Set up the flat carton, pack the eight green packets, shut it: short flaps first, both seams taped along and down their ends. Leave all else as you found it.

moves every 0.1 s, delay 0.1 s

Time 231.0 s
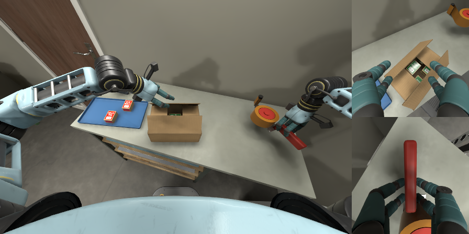C555 R626619315501598479405494469015t519485630i519516631m481515631r481484631e627552250 L486586340547577543568500427077t519546631i519453631m481453632r481547632e392558283 E500555

R496489449497526524500
R490486456499526526500
R485482465501526526500e498487461
R482480471502526527500e497491465
R480477477503525527500
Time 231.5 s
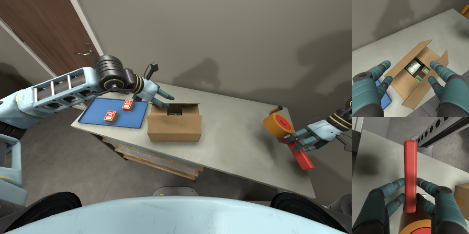C555 R623614294457589483410458508015t519485630i519516631m481515631r481484631e627544230 L486586340547577544568500427077t519546631i519453631m481453632r481547632e391558284 E500555

R477475484504524528500
R475473493505522529500
R473470502505521530500t500529483i500457465
R471468511506519531500
R470466518506518531500
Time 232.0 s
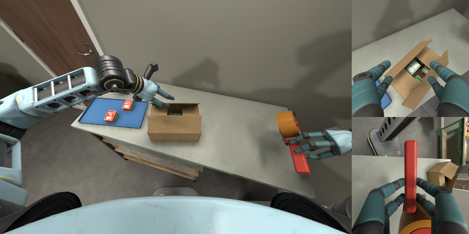C555 R613605291426568504436429530015t519485630i519516631m481515631r481484631e626543221 L486586340547577544568500427077t519546631i519453631m481453632r481547632e391558284 E500555

R468465525506516532500
R466464531506514533500e502511504
R464462538506511534500
R462461544505510535500
R461460550503508535500
